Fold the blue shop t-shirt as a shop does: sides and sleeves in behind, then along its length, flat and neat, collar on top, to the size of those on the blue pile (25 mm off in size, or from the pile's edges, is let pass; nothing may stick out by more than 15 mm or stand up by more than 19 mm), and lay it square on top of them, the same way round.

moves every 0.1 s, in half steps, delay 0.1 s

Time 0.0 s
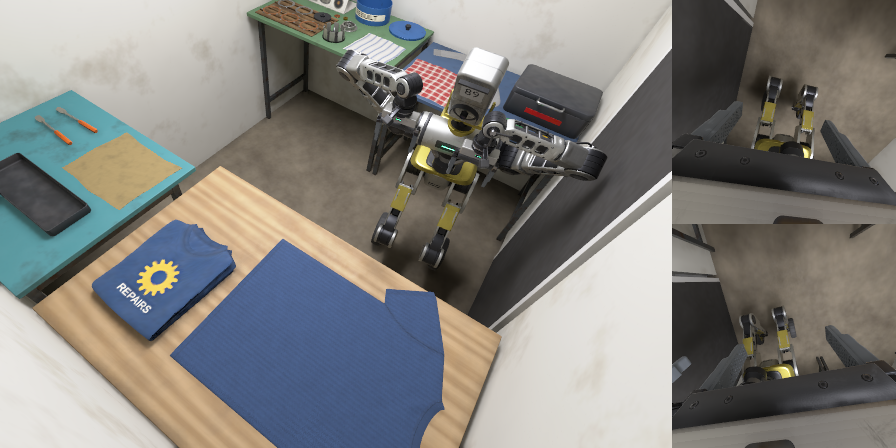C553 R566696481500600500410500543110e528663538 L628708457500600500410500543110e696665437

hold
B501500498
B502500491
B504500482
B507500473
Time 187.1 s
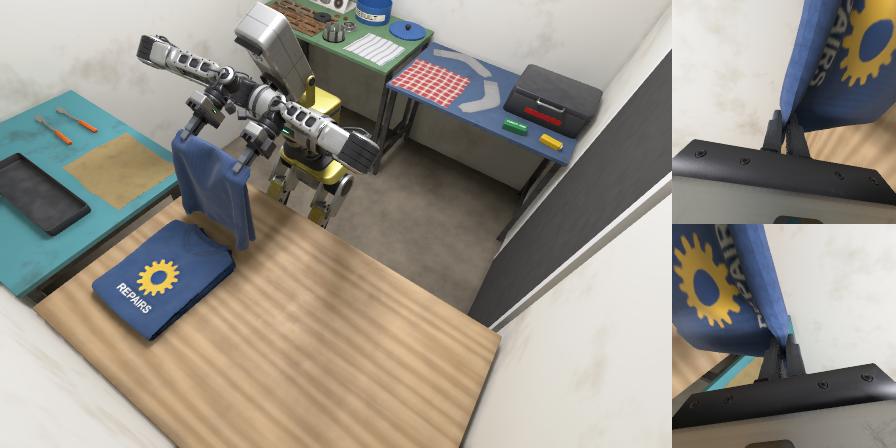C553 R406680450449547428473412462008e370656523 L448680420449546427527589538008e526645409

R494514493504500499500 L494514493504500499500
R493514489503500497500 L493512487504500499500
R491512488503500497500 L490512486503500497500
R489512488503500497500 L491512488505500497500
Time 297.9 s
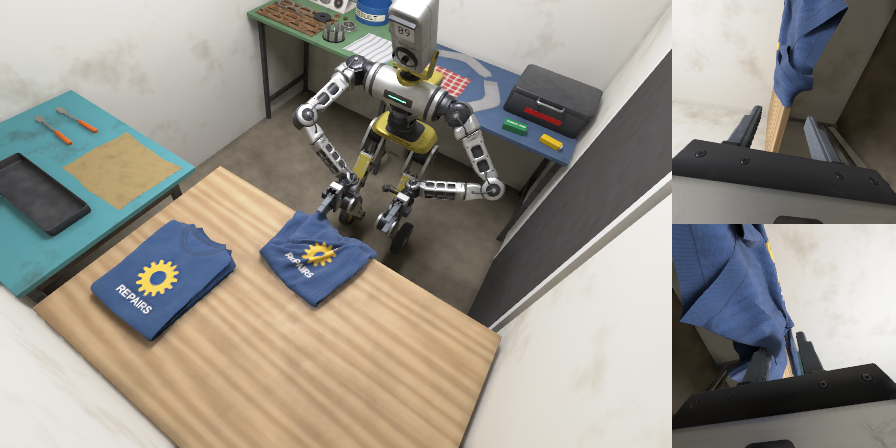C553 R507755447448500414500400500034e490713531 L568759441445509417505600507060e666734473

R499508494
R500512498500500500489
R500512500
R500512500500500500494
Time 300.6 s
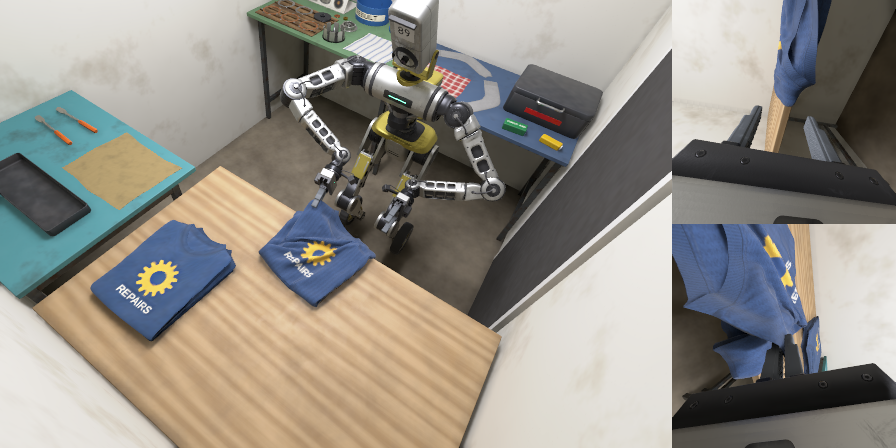C553 R502746449459538417484407466005e478694539 L568759441445508417505600507060e666734473

R491482504513496493500
R491482504515496494500
R491482504515496494500
R491482504513498493500
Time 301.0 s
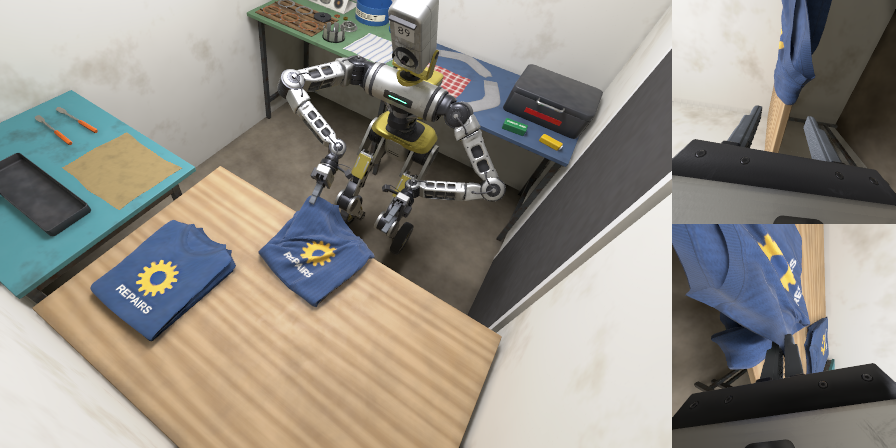C553 R500742450464548420481413455005e476687542 L568759441445509417505600507060e666734473

R494488501
R498496500504500499500
hold
R500500500500500500500
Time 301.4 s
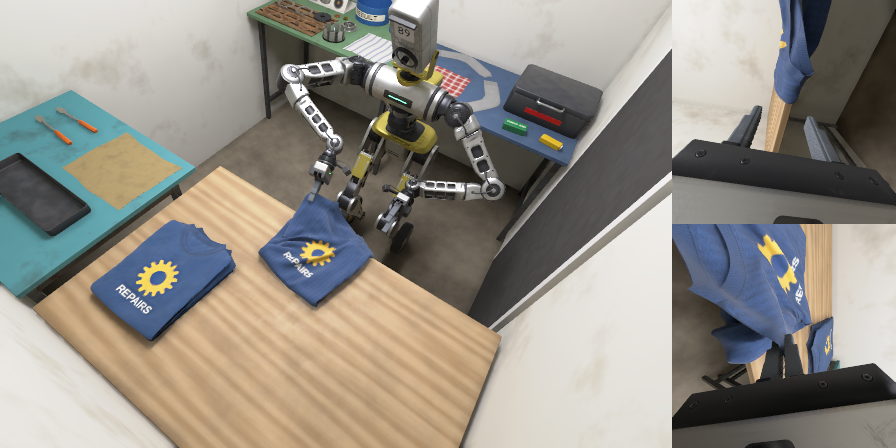C553 R499740450466553423479415451005e475683544 L568759441445509417505600507060e666734473

hold
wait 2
L474502513498506500496
L449506527497512503493
L438508534497514503500e456526499
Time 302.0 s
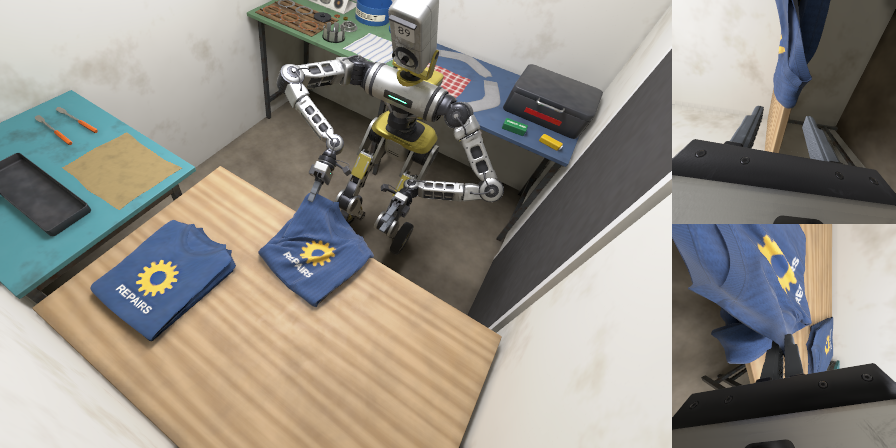C553 R499740450466553423479415451005e475683544 L563760444441507420504600506053e663737473

L438508534495514503496
L438506534495514503500
L440508533497514503496
L440506533497514503500
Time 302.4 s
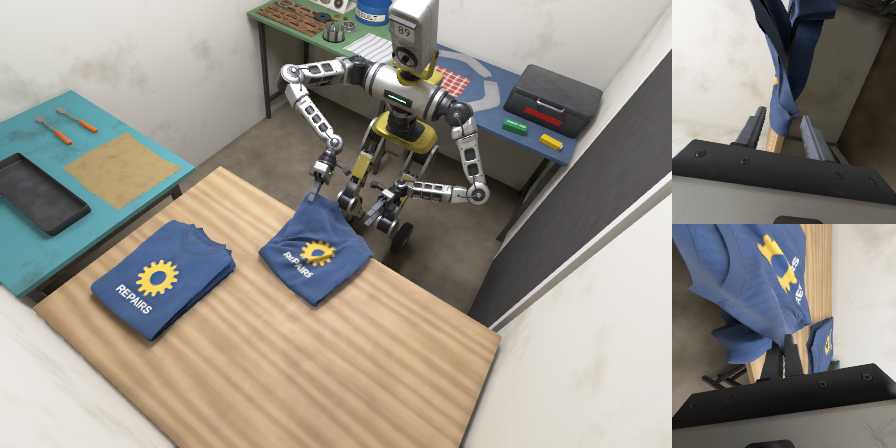C553 R499740450466553423479415451005e475683544 L550761450434503425502600502045e656741473

L440506532497514505500
L443508529497514505500e457514500
L449512525497514503500
L450514523497512503500
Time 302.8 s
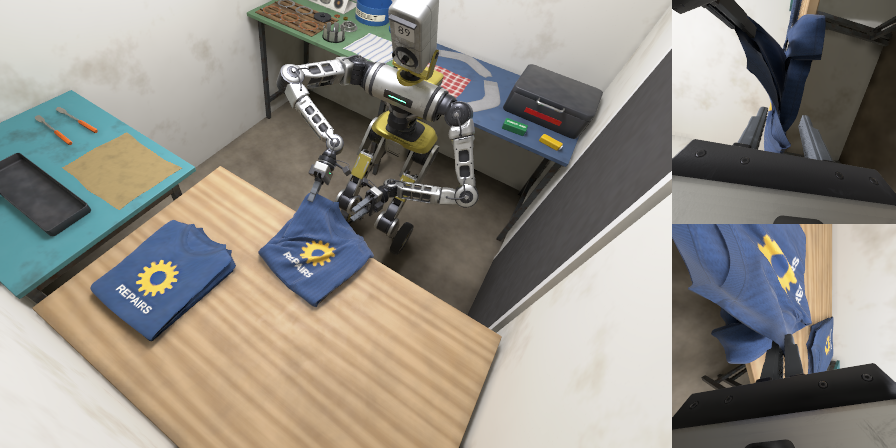C553 R499740450466553423479415451005e475683544 L538763456427499432499600499045e646746474

L450514523497512503496
L451512525499514504500
L451512525499514504500
L452514522497512503500
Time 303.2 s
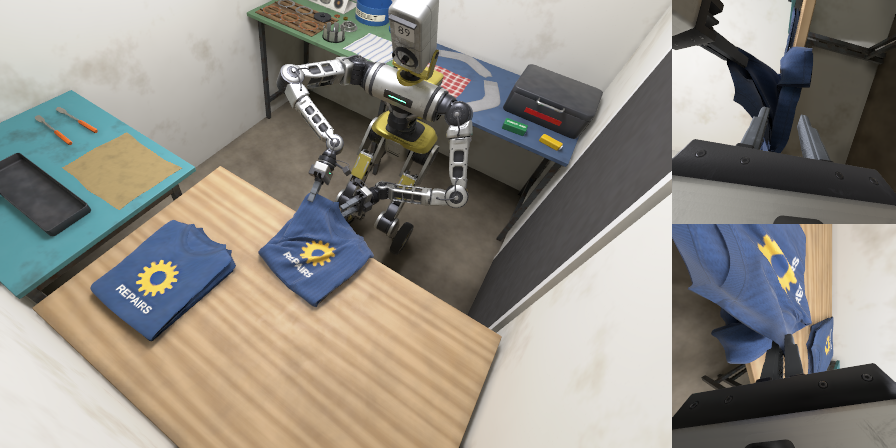C553 R499740450466553423479415451005e475683544 L527766460420496440496600498041e638749475

L455512519497512503500
L472508513
L491502504
hold
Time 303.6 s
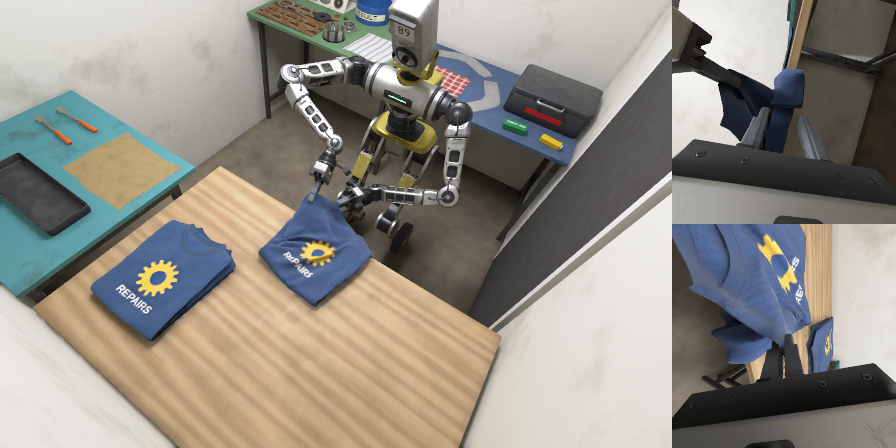C553 R499740450466553423479415451005e475683544 L519768464417493445494600496041e631750476

L500500500
L498500499500500500512
L488502495e488494493
L477502489501500498522
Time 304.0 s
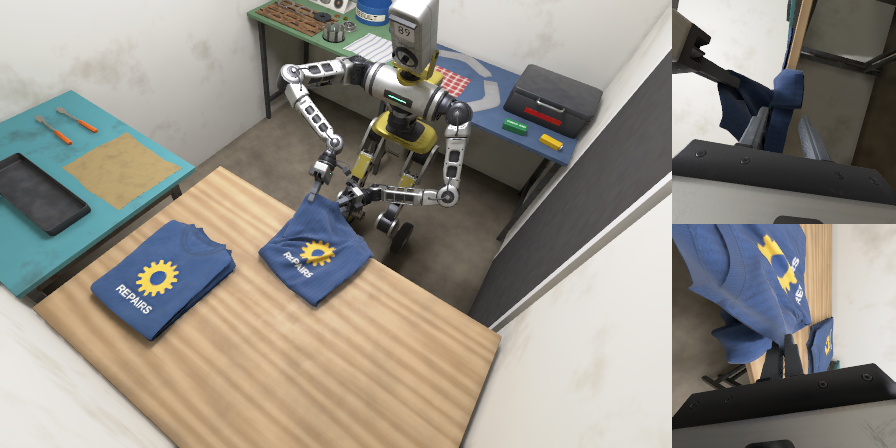C553 R499740450466553423479415451005e475683544 L518768463417493445494600496053e631750476

L472502488
L472500488503502497513
L472500486
L472502486501500498500
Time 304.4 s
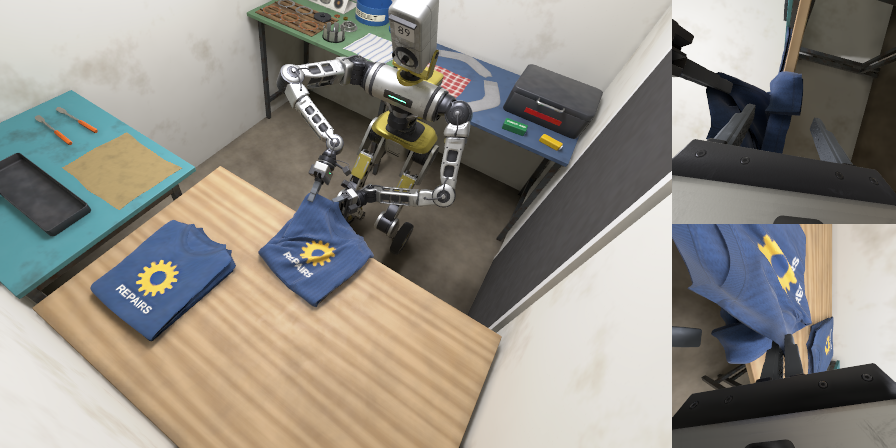C553 R499740450466553423479415451005e475683544 L512768461416495446496600498078e626749475

L472502486
L474500486
L473500484
L473502484
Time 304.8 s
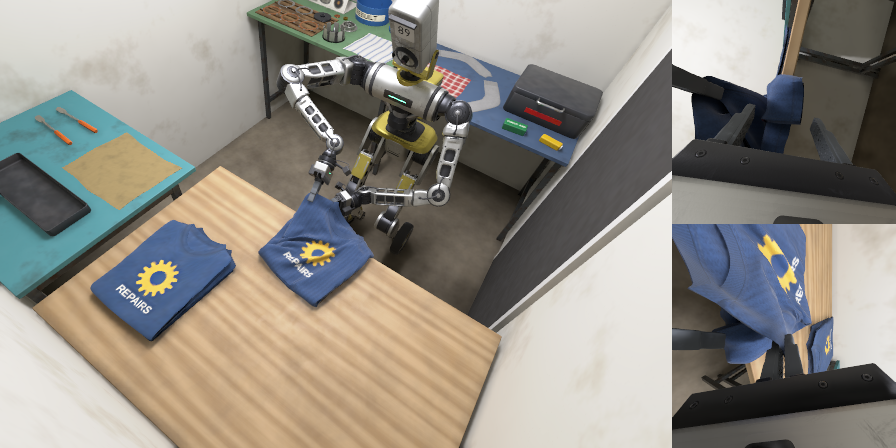C553 R499740450466553423479415451005e475683544 L506769457416496445497600498078e621749475

L473500484
L476500485500500498495
L484496492
L496494499500500500495
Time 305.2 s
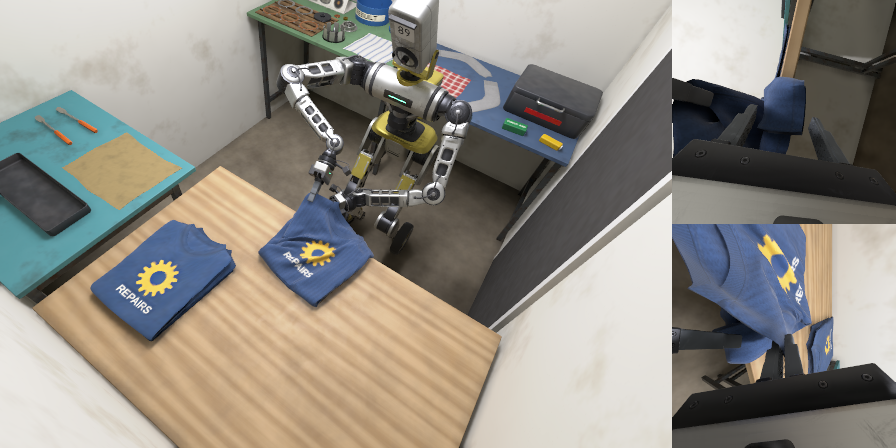C553 R499740450466553423479415451005e475683544 L501768454416497445498600498073e615748475

L500492502
L502492501500500500494
L503490503
L505492505500500500494
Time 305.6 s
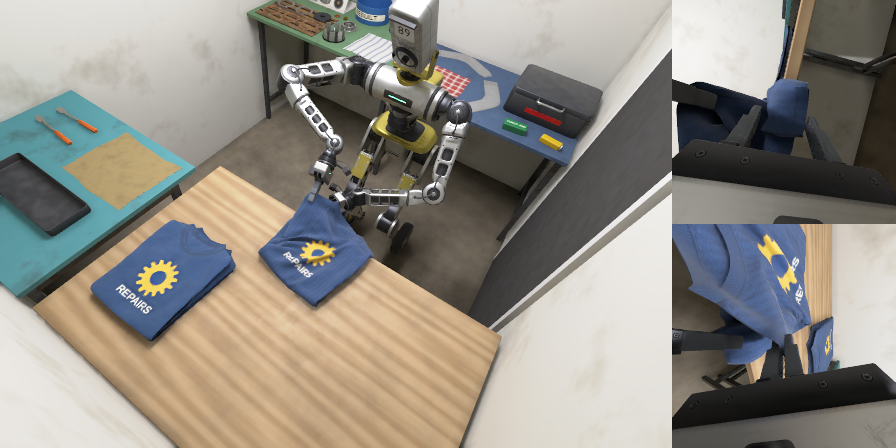C553 R499740450466553423479415451005e475683544 L501767454416497445497600498062e616748475

L508494506
L508494506500500500494
L506490507
L504488507500500500494
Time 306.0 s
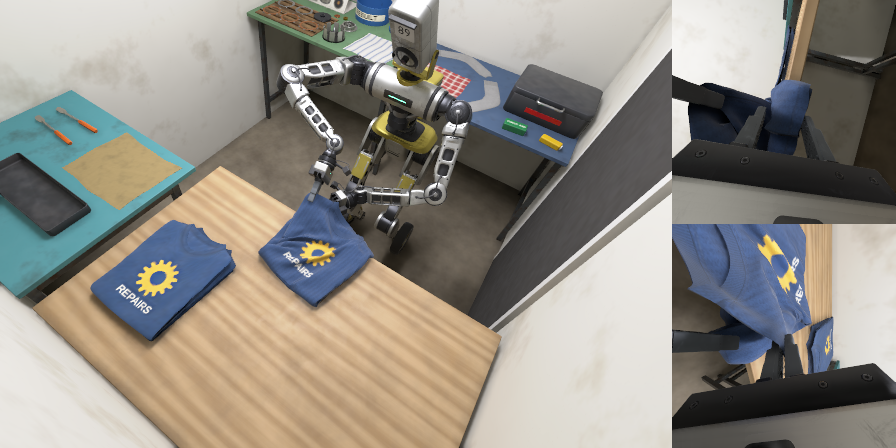C553 R499740450466553423479415451005e475683544 L502765456416497445497600498050e617748475

L505488505
L505488503500500500494
L502488501
L498486500500500500494
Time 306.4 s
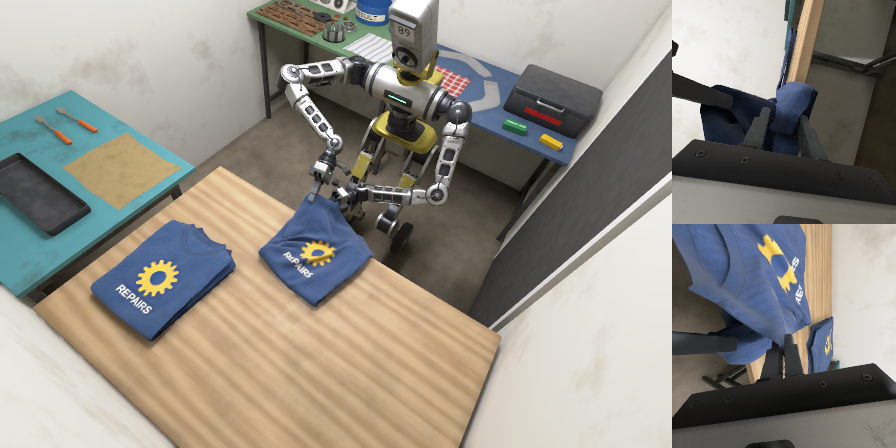C553 R499740450466553423479415451005e475683544 L503763457416497445497600498038e618748474

L498486499e498490490
L500488498
L500492498
hold
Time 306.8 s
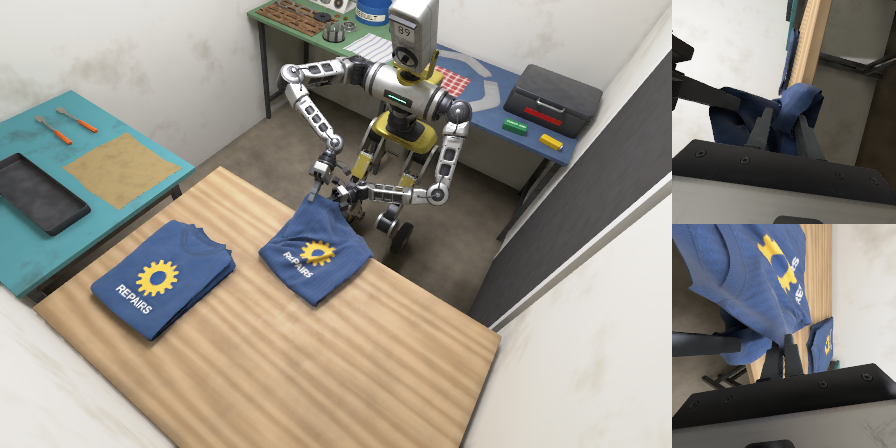C553 R499740450466553423479415451005e475683544 L503760456416497445497600498032e618746472

hold
hold
L500498500500500500497
L500494500500500500496
L500490500
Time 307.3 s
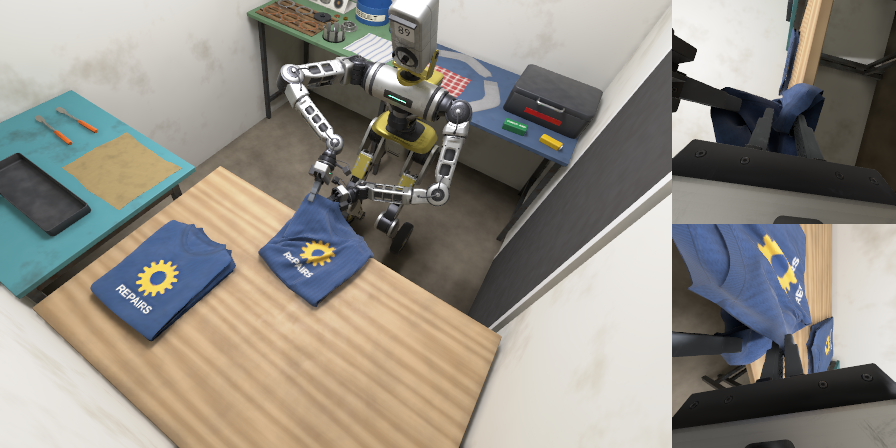C553 R499740450466553423479415451005e475683544 L503759456416497445497600498028e618746472

L498490500500500502496
L496496499
L495502497500500500496
L495504495
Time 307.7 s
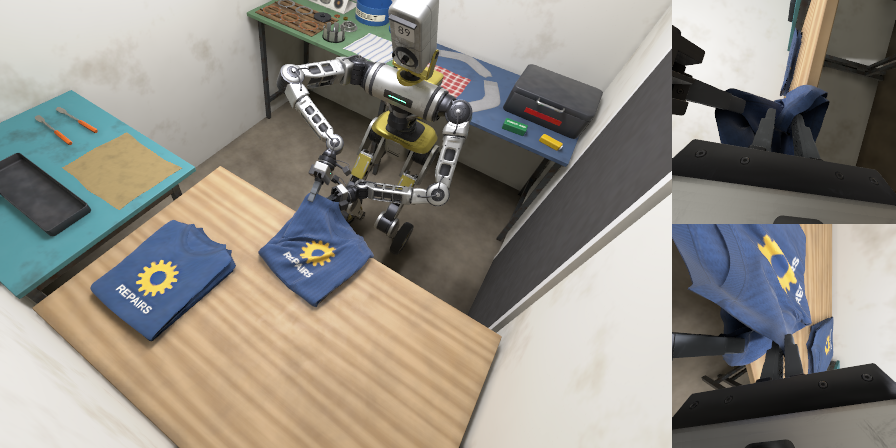C553 R499740450466553423479415451005e475683544 L502758456416496445497600498020e618746472

L495504495500500500490
L495504497500500500490
L498504500500500500497
L500506500
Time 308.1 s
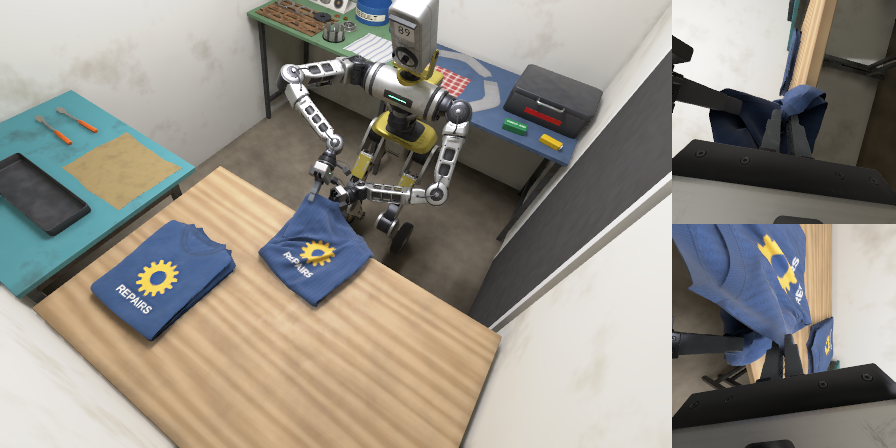C553 R499740450466553423479415451005e475683544 L501759455416496445497600498005e617746472

L500508500500500500495
L500508500
L500506500
L500504500
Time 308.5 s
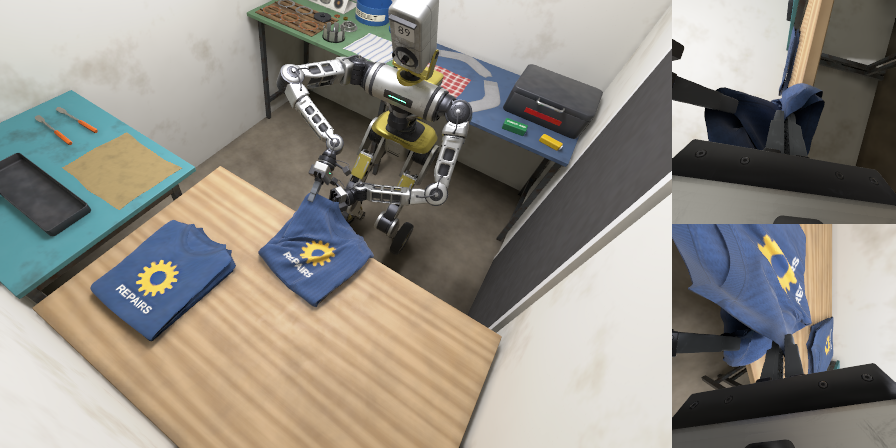C553 R499740450466553423479415451005e475683544 L501760455416496445497600498003e617746473

hold
hold
hold
L506498499
L511498495
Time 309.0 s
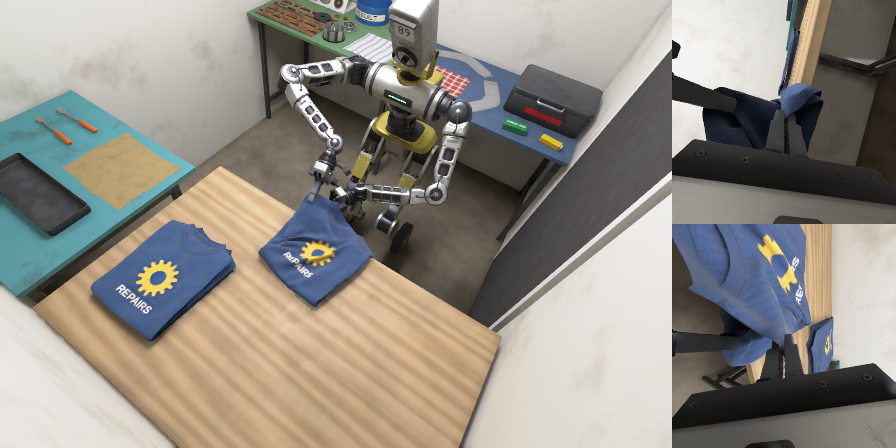C553 R499740450466553423479415451005e475683544 L501761455416496445497600498003e617746473

L515498492
L515498492
L515498494
L515498494
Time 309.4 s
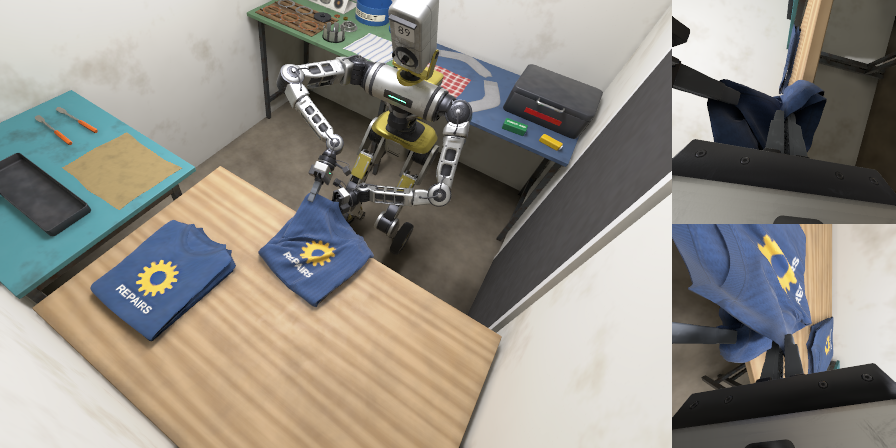C553 R499740450466553423479415451005e475683544 L505760454416496445497600498003e620746472

L514500490500498500500
L512500491500496500500
L514500490500496500500
L514500488500496500500
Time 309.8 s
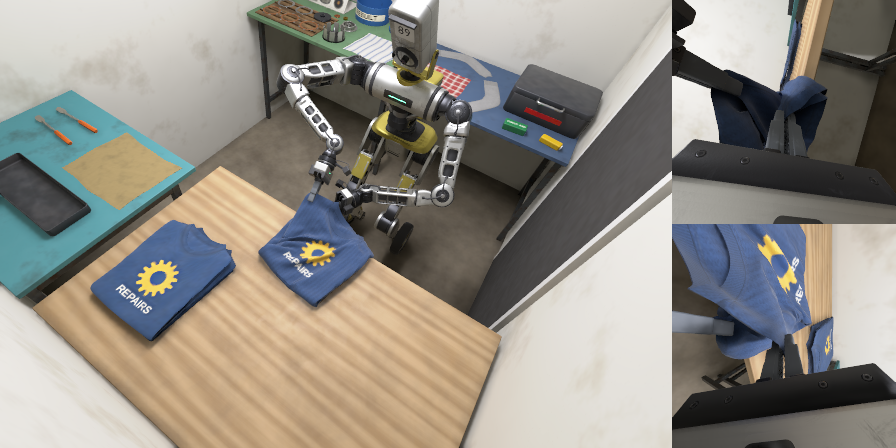C553 R499740450466553423479415451005e475683544 L508760452417496444497600498003e622746471

L514500488500496500500
L512500489500496500500
L514500488500496500500
L514500490500496500500
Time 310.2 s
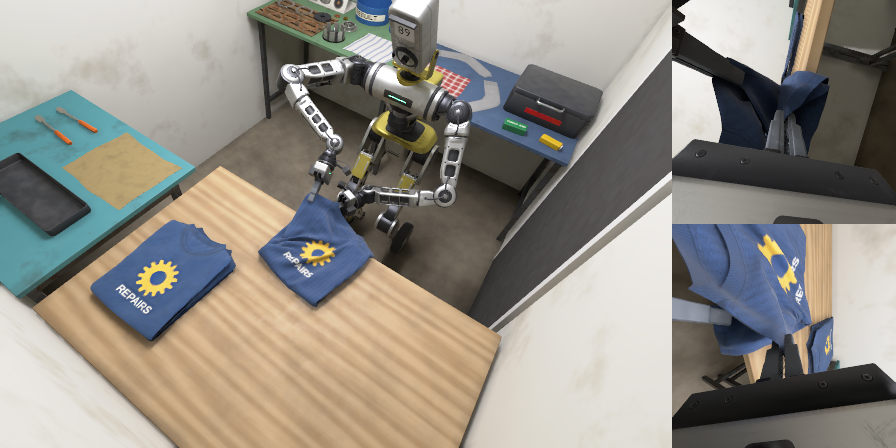C553 R499740450466553423479415451005e475683544 L511760450419497441497600498003e625746471

L509500494
L501500498
hold
hold
hold
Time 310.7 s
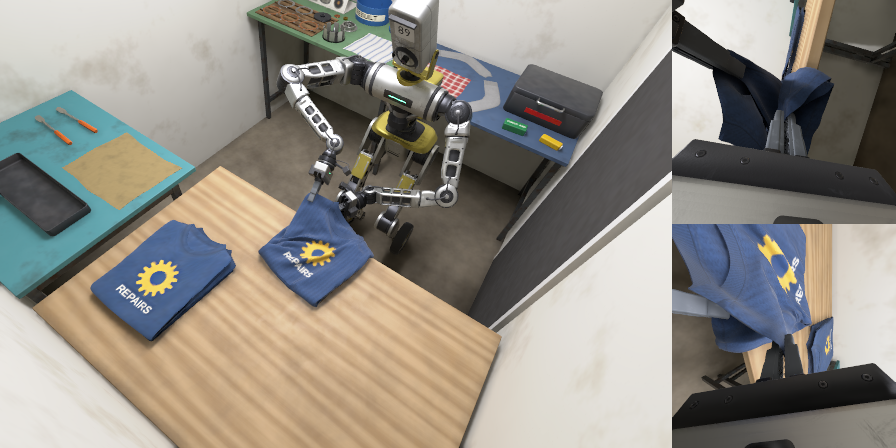C553 R499740450466553423479415451005e475683544 L512760449420497441497600498003e626746471

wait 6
L505500497
L510500491500498500500
L512502489500496500500e506494492
L512502489e504494493
L512500489500498500500
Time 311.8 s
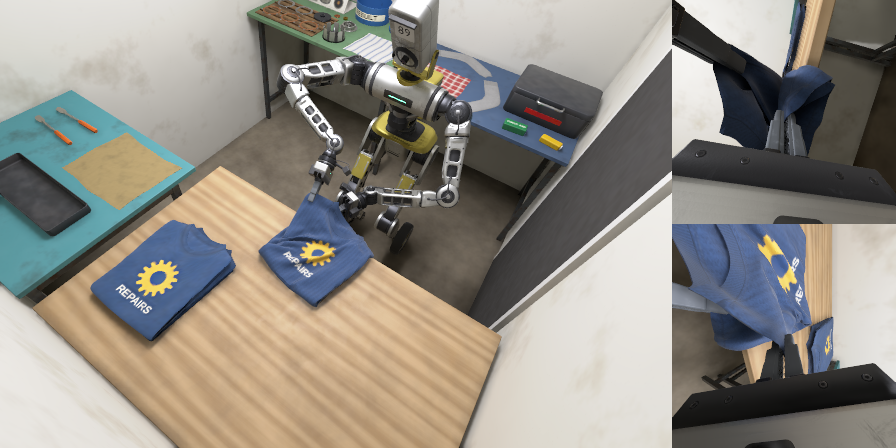C553 R499740450466553423479415451005e475683544 L514760447420497440497600498003e627745470

L512500491500498500500
L510502491500496500500
L511504493
L511504493
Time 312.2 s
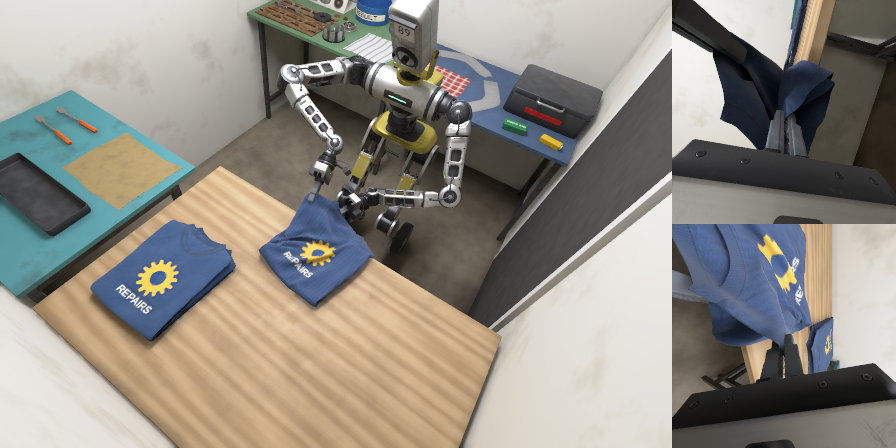C553 R499740450466553423479415451005e475683544 L516760445422497438497600498003e629745470

L510502491
L510502491500498500500
L509502494
hold
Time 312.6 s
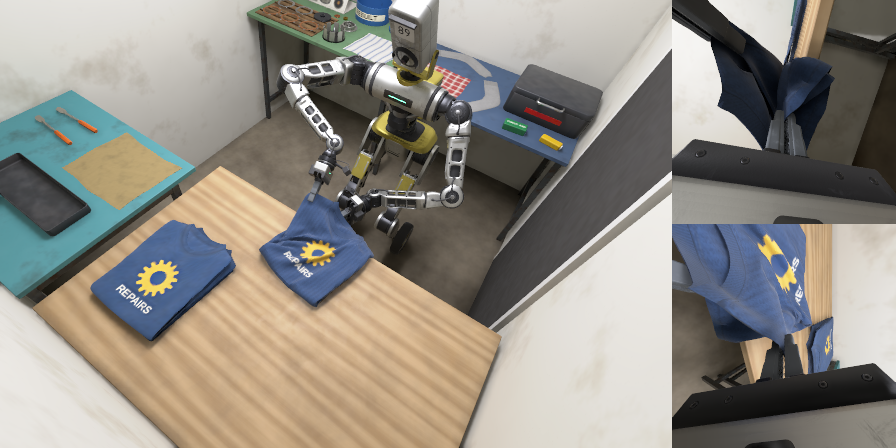C553 R499740450466553423479415451005e475683544 L519761444422497437497600498003e631745470

L502500500
hold
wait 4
L500500500500500500510
L500500500500500500506
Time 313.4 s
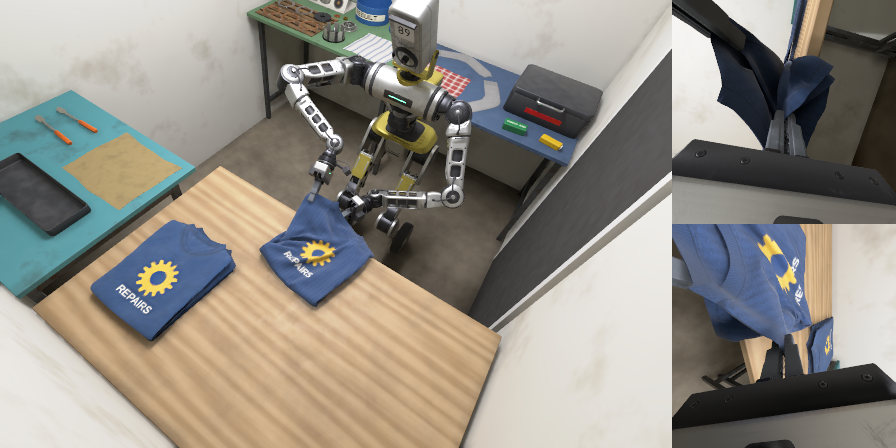C553 R499740450466553423479415451005e475683544 L519761443423497437497600498003e631745470

L500500500500500500495
hold
L500500500500500500503
hold
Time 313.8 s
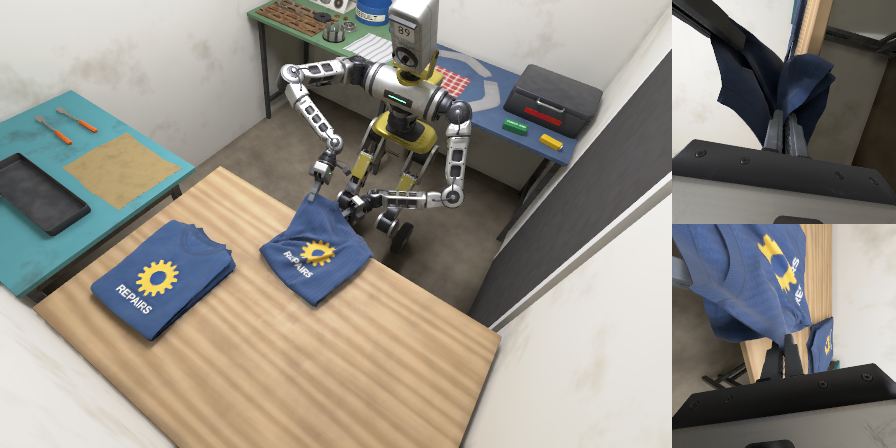C553 R499740450466553423479415451005e475683544 L519761443423497437497600498006e631745470

L500502500500500500508
hold
L502502501
L507504504
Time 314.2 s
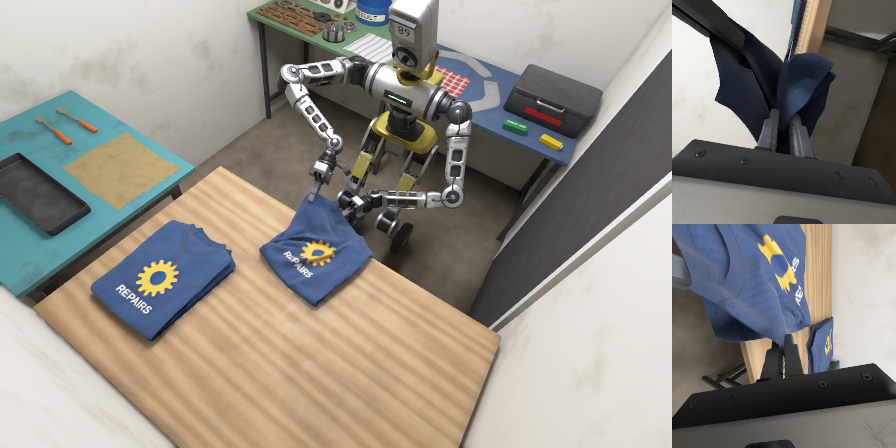C553 R499740450466553423479415451005e475683544 L519762443423497437497600498016e631745470

L510508508
L511510510
L513510509500500500503
L512508507
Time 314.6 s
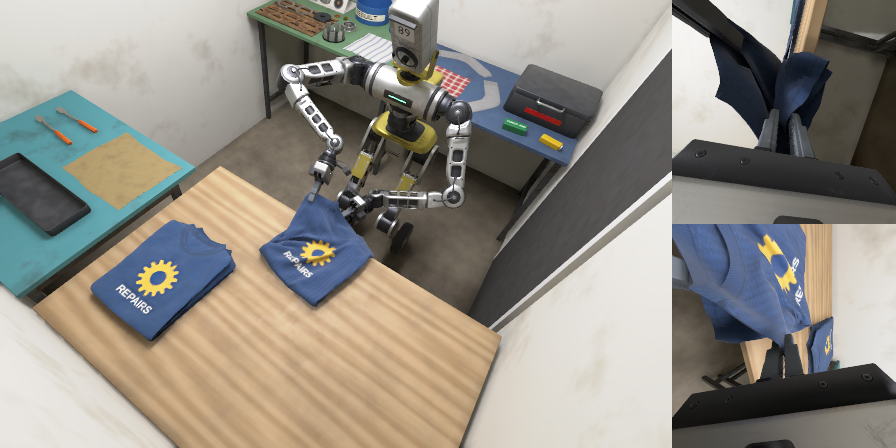C553 R499740450466553423479415451005e475683544 L521763445422497437497600498016e633746471

L513506509
L517506512
L520506514
L522504515
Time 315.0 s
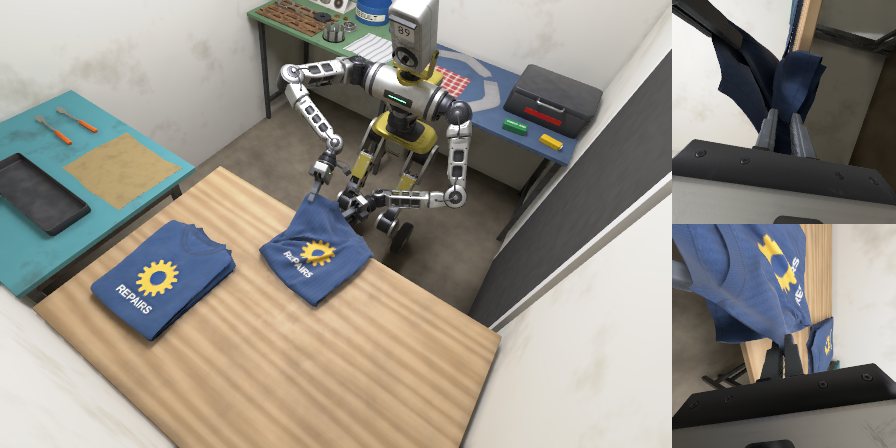C553 R499740450466553423479415451005e475683544 L524765447423497437497600498019e635746471

L522504515498500500503
L520506516
L529504509500498500508
L547500497500494500500e532492498
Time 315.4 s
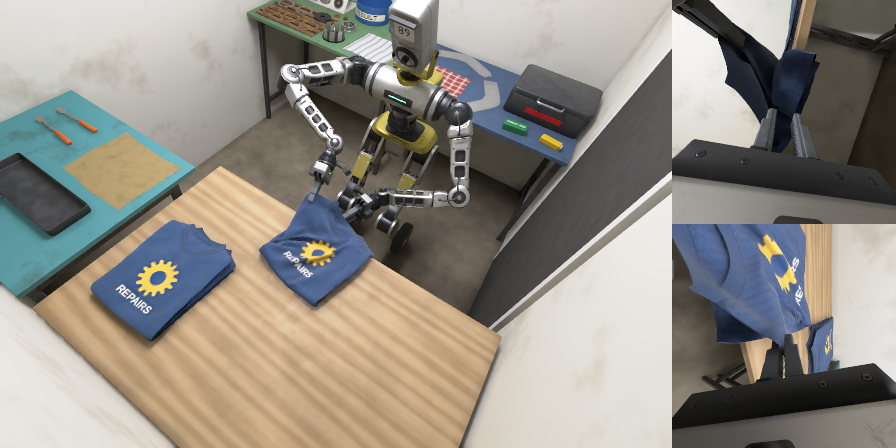C553 R499740450466553423479415451005e475683544 L529766451423496437497600497030e641747473

L561500489500490500507e542486496
L565500486500488500500
L565498486500488500508
L565498486500488500500
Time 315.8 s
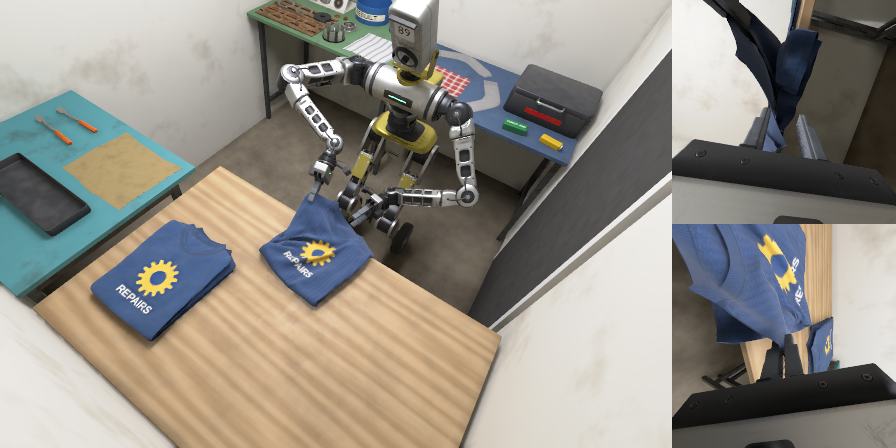C553 R499740450466553423479415451005e475683544 L541766449427497432498600497037e648744473

L558498484500490500505
L546500478500490500500
L539500474499490502505
L537500474499490502500
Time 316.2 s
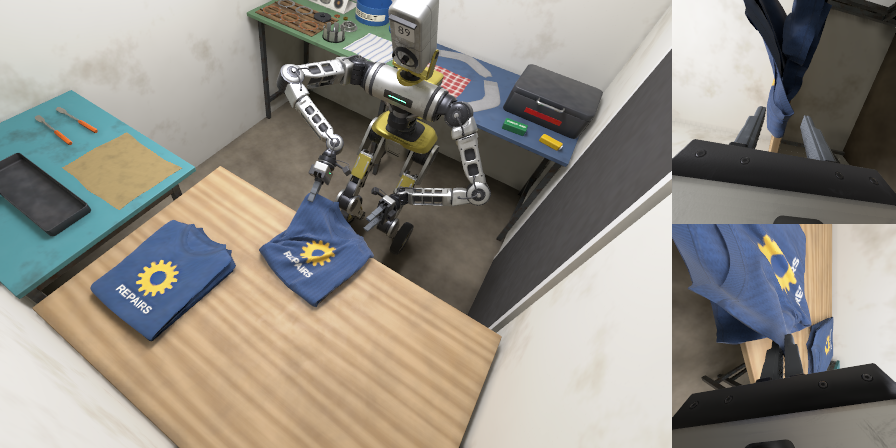C553 R499740450466553423479415451005e475683544 L554765446432497426498600497050e657741474

L538500472500490500505
L537500474500492500500
L530500480500494500500e515484494
L514500490500496500500
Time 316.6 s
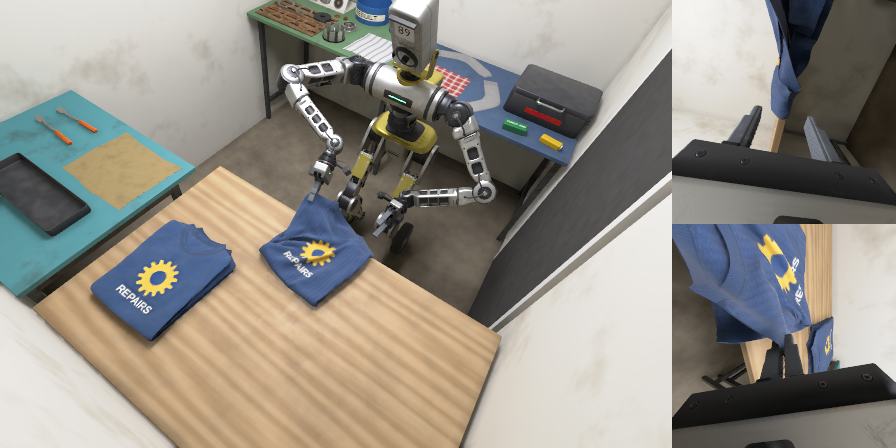C553 R499740450466553423479415451005e475683544 L562766440438496422498600497060e662739474

L503500497
hold
hold
L481498497502496500505
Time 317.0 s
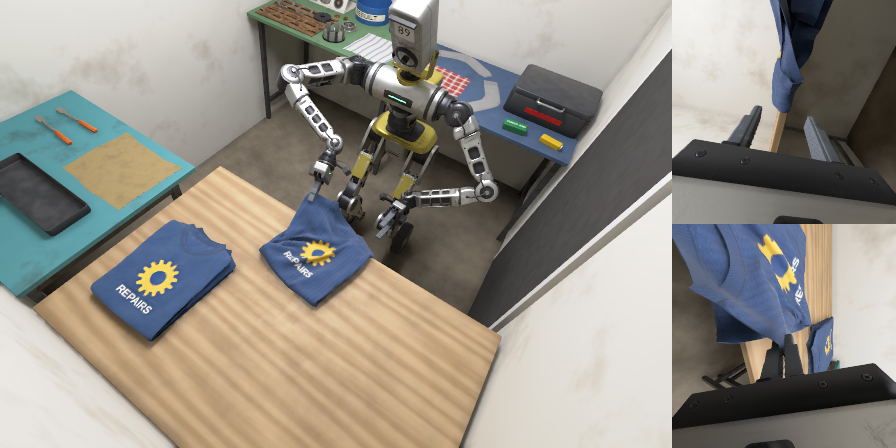C553 R499740450466553423479415451005e475683544 L564766439439496421498600497060e662738473

L463498493503494497510
L457496492501494498500
L457496492502494500505
L457498492504494499500
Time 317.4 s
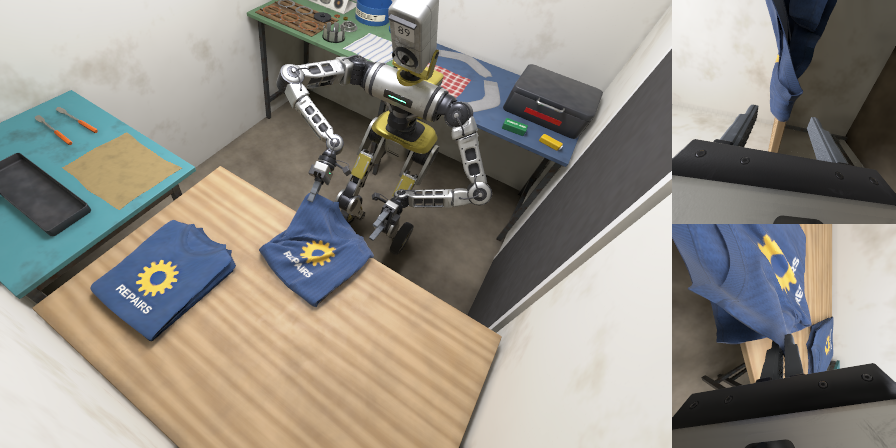C553 R499740450466553423479415451005e475683544 L557765438442498418499600498075e657741473

L459498492503496497500
L466498486501498498500
L469498477
L470498472
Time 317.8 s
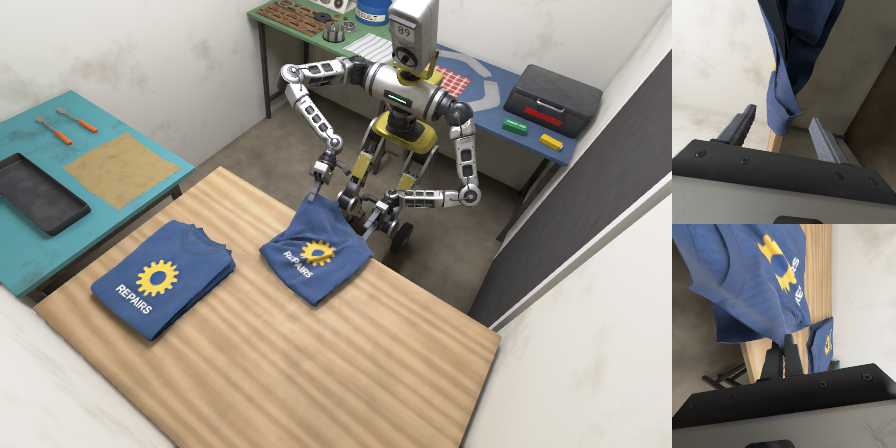C553 R499740450466553423479415451005e475683544 L548765435444500417500600500075e648744473

L471500474
L471502474
L475500475500500500495e473496490
L486494485
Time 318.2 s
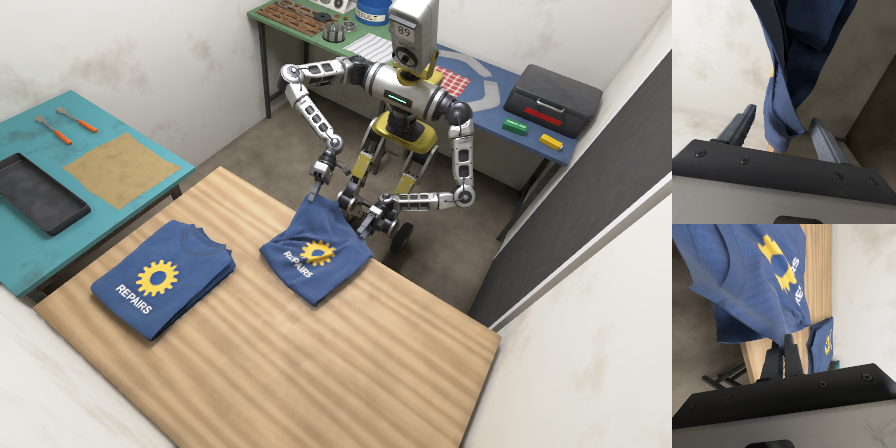C553 R499740450466553423479415451005e475683544 L542765428444500417500600500075e643745471

L495490497500500500495
L500488502
L502488501500500500495
L504484501
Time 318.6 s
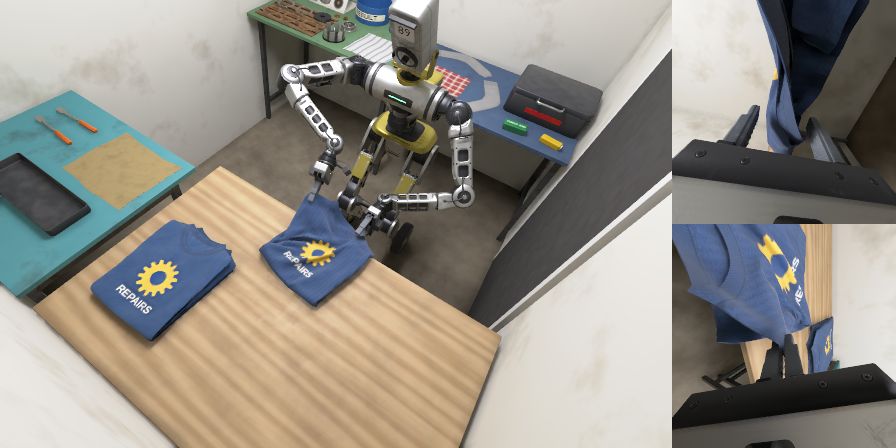C553 R499740450466553423479415451005e475683544 L541762427444500417500600500061e641744470

L505482503500500500495
L505480503
L504480501500500500495
L505480495
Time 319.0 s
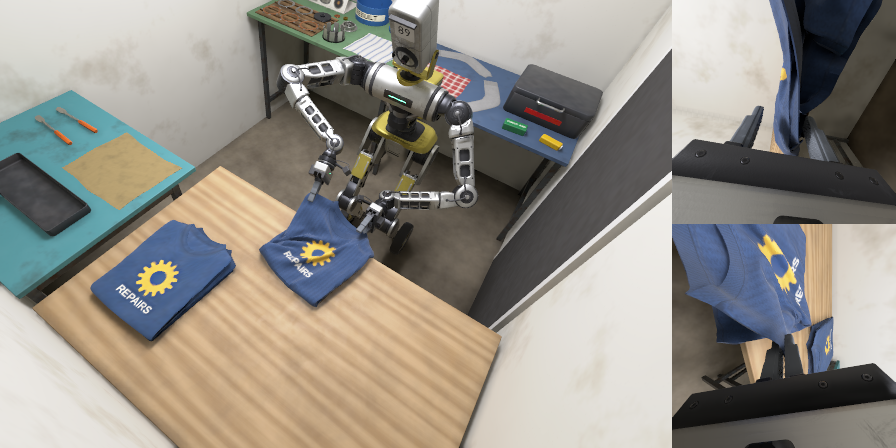C553 R499740450466553423479415451005e475683544 L542759428444500417500600500051e643743469

L504480491500500500495
L502480491
L502482491500500500496
L503486489
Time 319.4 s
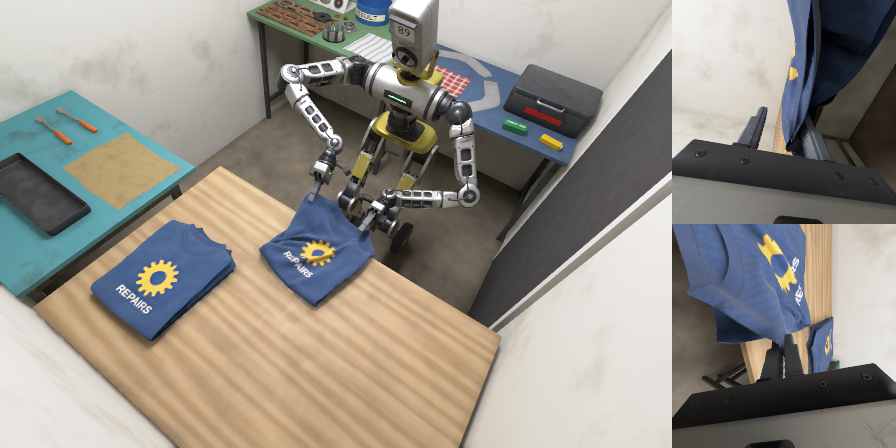C553 R499740450466553423479415451005e475683544 L543754426444500417500600500042e644740468

L505488486500500500497
L505490486
L505490486500500500497
L505490488
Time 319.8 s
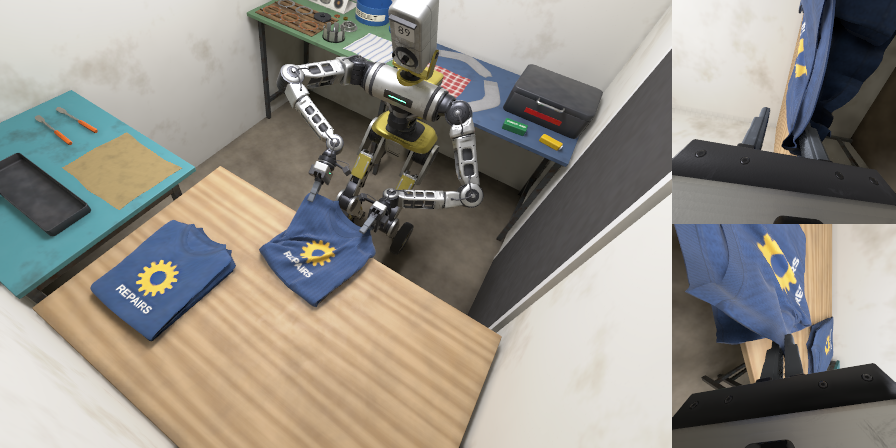C553 R499740450466553423479415451005e475683544 L544752423444500417500600500036e645739467

L505490488
hold
hold
hold
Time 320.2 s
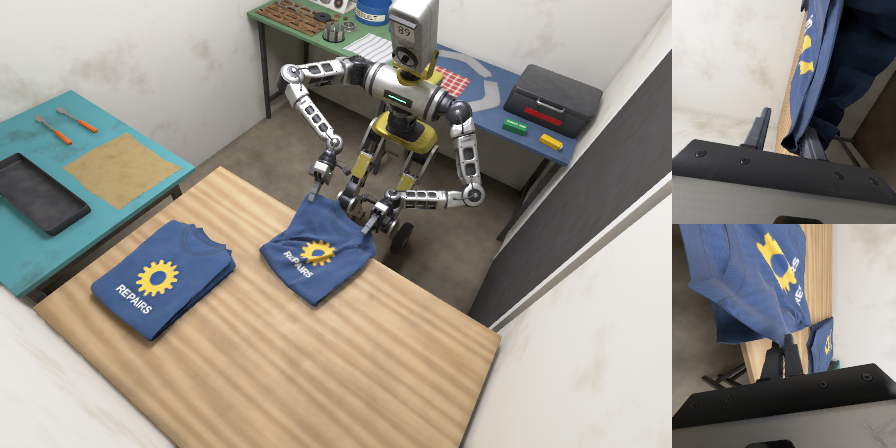C553 R499740450466553423479415451005e475683544 L545750422444500417500600500036e646738466

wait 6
L504498493
L511498485
L512496483
L511496485
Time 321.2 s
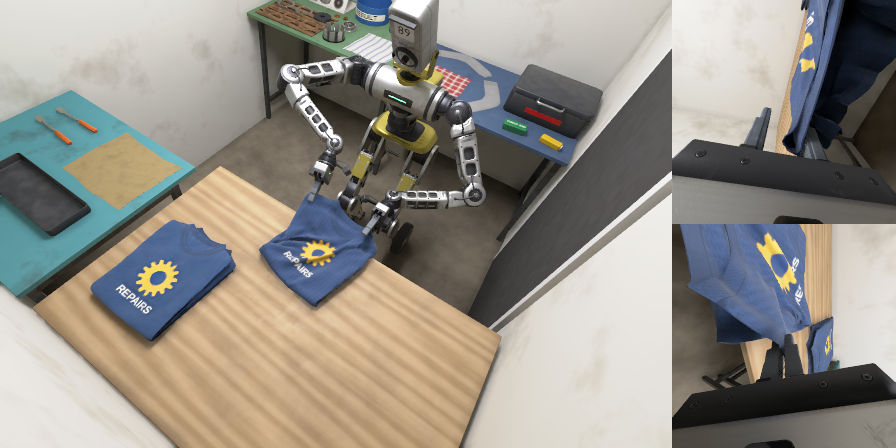C553 R499740450466553423479415451005e475683544 L546750420444500417500600500036e647737466

L513496484
L512498483
L511498485e507490494
L511498485e507490494
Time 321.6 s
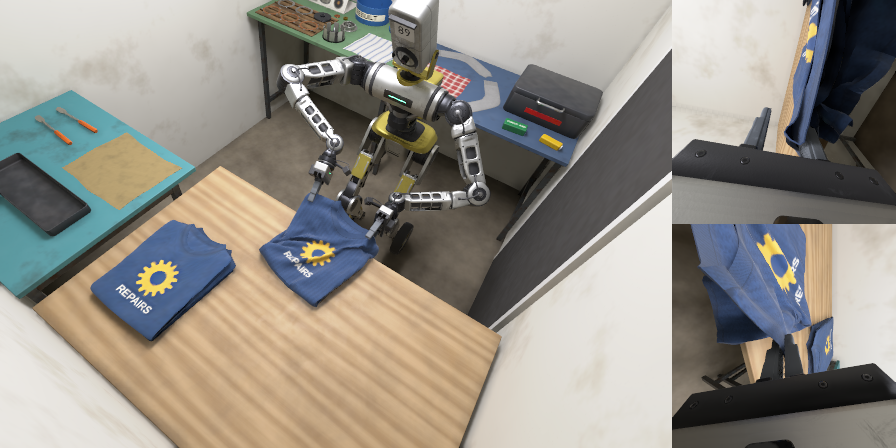C553 R499740450466553423479415451005e475683544 L548749417444500417500600500036e650736465

L511498487e507492496
L509498487500498502500e506494499
L509498485
L511498485500500500497
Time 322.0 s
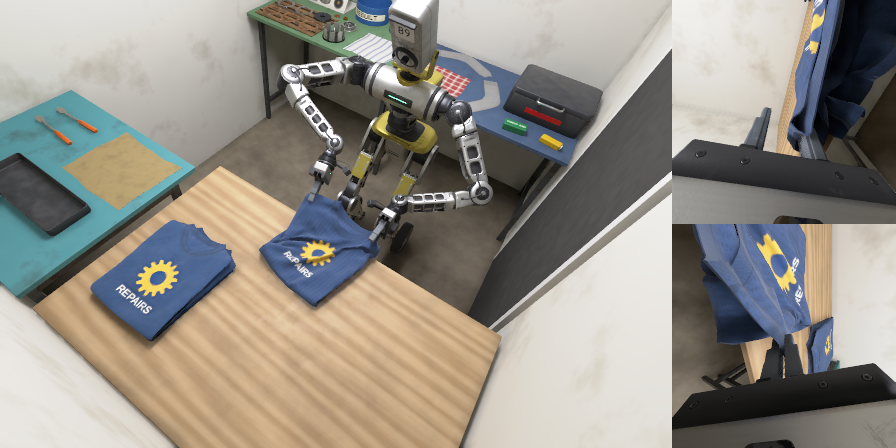C553 R499740450466553423479415451005e475683544 L551749414445500417500600500036e651734464

L511498485
L509498487
hold
L501500498
